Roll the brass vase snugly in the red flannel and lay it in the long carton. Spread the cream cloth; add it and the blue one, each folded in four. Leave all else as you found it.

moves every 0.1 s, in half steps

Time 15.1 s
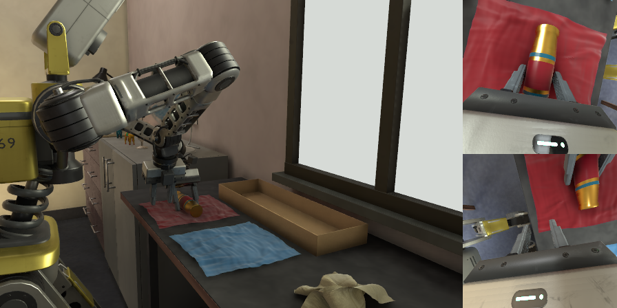C510 R447584518485594530589500546038e490490454 L463600550523586455411500454056e386523589

L495476512
L492454517500500500500
R501500502 L482438524501500502500
R499504502 L469434530502500501493
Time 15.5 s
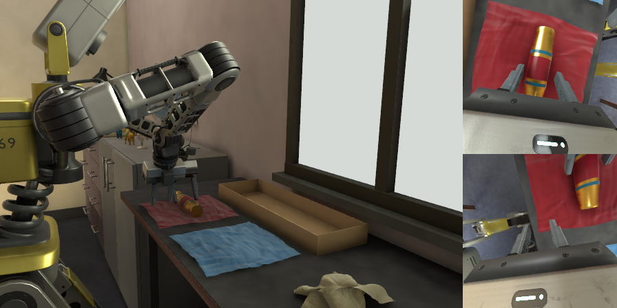C510 R448584518485594530589500546038e490490454 L461591553523587456411500454062e381520590

R495510505 L449444531507500502500
R494514508 L427464527510500506490
R495518512 L413488514510500507500
R493522512 L407510501512500507493
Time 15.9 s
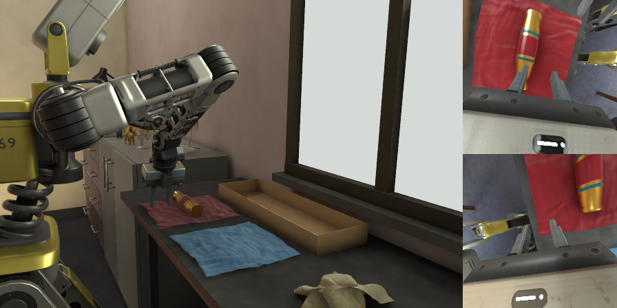C510 R447586520484594530589500546038e489492456 L447583559520590462411500454045e366516589

R493522512 L409528493512502507500
R495520512 L420536487510500506500
R496514509 L444532487507500504500
R497510505 L468524490505500505500
